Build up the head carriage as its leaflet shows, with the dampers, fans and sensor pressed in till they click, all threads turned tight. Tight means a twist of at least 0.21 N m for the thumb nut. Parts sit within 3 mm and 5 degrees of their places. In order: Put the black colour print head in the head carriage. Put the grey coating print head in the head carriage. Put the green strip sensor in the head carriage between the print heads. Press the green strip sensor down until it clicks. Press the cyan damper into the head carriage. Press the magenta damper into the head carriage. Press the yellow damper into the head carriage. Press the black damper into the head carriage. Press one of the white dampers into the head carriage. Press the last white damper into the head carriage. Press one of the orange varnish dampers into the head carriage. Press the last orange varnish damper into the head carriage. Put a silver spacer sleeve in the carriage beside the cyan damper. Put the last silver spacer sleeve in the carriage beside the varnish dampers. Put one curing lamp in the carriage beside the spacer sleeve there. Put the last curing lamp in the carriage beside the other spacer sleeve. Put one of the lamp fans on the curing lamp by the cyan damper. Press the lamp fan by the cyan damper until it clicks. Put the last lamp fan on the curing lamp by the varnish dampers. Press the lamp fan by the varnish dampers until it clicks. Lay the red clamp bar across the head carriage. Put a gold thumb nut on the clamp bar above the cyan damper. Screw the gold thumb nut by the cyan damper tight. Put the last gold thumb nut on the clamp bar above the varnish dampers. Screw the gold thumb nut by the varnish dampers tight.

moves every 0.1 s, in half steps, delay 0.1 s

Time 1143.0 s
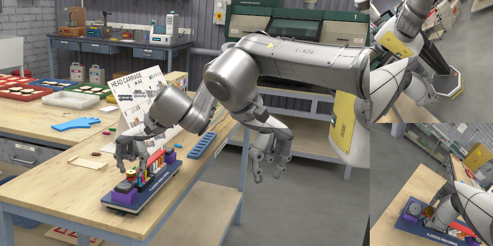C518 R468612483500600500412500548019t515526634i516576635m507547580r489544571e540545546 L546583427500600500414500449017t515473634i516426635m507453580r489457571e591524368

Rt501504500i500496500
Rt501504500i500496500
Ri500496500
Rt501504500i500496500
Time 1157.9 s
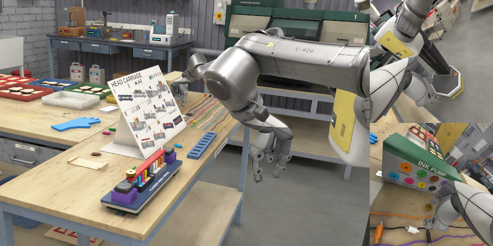C518 R494624704501600499429501570027t514521634i516581635m507547580r489544571e592543659 L546583428500600500414500449017t515473634i516426635m507453580r489457571e591524368

R482536533
R491524510
R498510500502500502500
hold
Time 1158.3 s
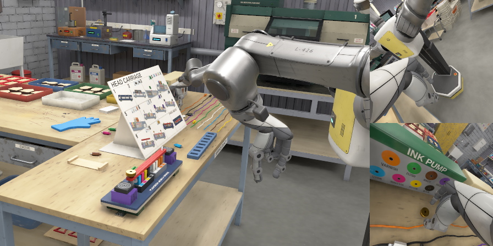C518 R491629709500600500429500570027t514521634i516581635m507547580r489544571e587548657 L546583428500600500414500449017t515473634i516426635m507453580r489457571e591524368

hold
hold
hold
R500498496
R500498492
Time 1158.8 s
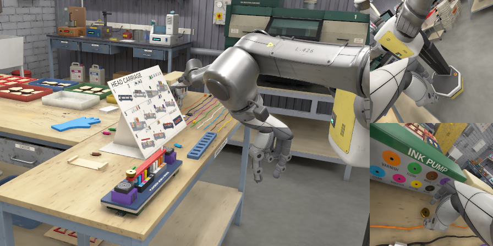C518 R491629709500600500429500570027t514521634i516581635m507547580r489544571e586548657 L546583428500600500414500449017t515473634i516426635m507453580r489457571e591524368

R500498492
hold
hold
R502506498t500501500i500498500
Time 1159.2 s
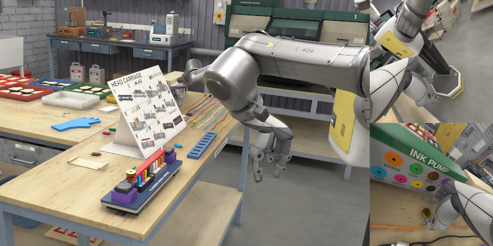C518 R491629708500600500429500570027t514521634i516581635m507547580r489544571e587548657 L546583428500600500414500449017t515473634i516426635m507453580r489457571e591524368

R502516498t501504500i500495500
R502520500
R502516500i500495500
Rt501503501i500495500
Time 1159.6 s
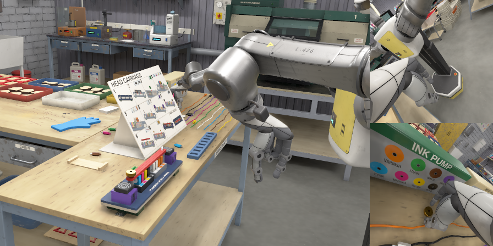C518 R491633708500600500429500570021t514525634i516577635m507547580r489544571e586551657 L546583428500600500414500449017t515473634i516426635m507453580r489457571e591524368

R504500498i500495500
Rt501503500i500495500
Rt501505500i500495500
Rt501505500i500495500
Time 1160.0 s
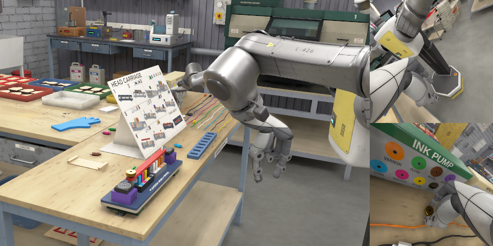C518 R491634708500600500429500570015t515528634i517571636m507547580r489544571e586551657 L546583428500600500414500449017t515473634i516426635m507453580r489457571e591524368

Rt501504500i500494500
Rt500502499i500497499
Rt501506498i501493498m500500498r500500499
R502498498t501511497i502489496m500500496r500500497
